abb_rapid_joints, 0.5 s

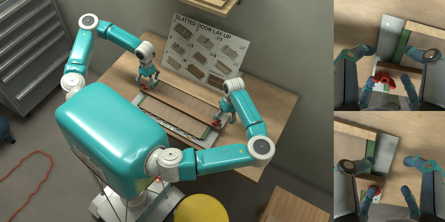R joints 81 65 -66 105 -86 93 -11, 467 -262 881, -1 -1 -100, -37 -93 2, 66, tips 0 -40 123, 39 0 123, 0 40 123, -45 0 123. L joints 95 58 -79 121 -82 83 59, 388 165 880, 1 0 -100, 92 -39 1, 72, tips 0 40 123, 39 0 123, 0 -46 123, -39 0 123. Torso joints 331. Base. Camera -228 -538 2005, 40 38 -84, 66 -75 -3
T_ROB_R: MoveAbsJ [81.1,64.6,-65.8,104.8,-85.6,92.6,-10.8], vmax, fine, tool0;
T_ROB_R: g_MoveTo 66.1;
T_ROB_R: Set_thumb [0.0,-39.5,123.1];
T_ROB_R: Set_index [39.0,0.0,123.0];
T_ROB_R: Set_middle [0.0,40.0,122.9];
T_ROB_R: Set_ring [-44.5,0.0,123.1];
T_ROB_L: MoveAbsJ [94.6,58.3,-78.8,121.0,-81.8,82.6,58.9], vmax, fine, tool0;
T_ROB_L: g_MoveTo 72.1;
T_ROB_L: Set_thumb [0.0,39.7,123.3];
T_ROB_L: Set_index [39.3,0.0,122.8];
T_ROB_L: Set_middle [0.0,-45.9,123.3];
T_ROB_L: Set_ring [-39.1,0.0,123.2];
Set_torso [330.9];
Set_base [0.0,0.0,0.0];

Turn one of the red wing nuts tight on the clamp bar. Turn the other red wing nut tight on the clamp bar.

T_ROB_R: MoveAbsJ [79.0,69.7,-64.5,112.8,-84.9,91.8,-13.5], vmax, fine, tool0;
T_ROB_R: g_MoveTo 65.9;
T_ROB_R: Set_thumb [0.0,-39.4,123.1];
T_ROB_R: Set_index [38.9,0.0,123.1];
T_ROB_R: Set_middle [0.0,40.5,122.7];
T_ROB_R: Set_ring [-35.4,0.0,122.9];
T_ROB_L: MoveAbsJ [96.0,52.2,-79.1,115.6,-82.1,83.2,65.0], vmax, fine, tool0;
T_ROB_L: g_MoveTo 63.2;
T_ROB_L: Set_thumb [0.0,39.8,123.3];
T_ROB_L: Set_index [39.6,0.0,122.9];
T_ROB_L: Set_middle [0.0,-36.4,123.4];
T_ROB_L: Set_ring [-39.8,0.0,123.0];
Set_base [0.1,0.0,0.0];
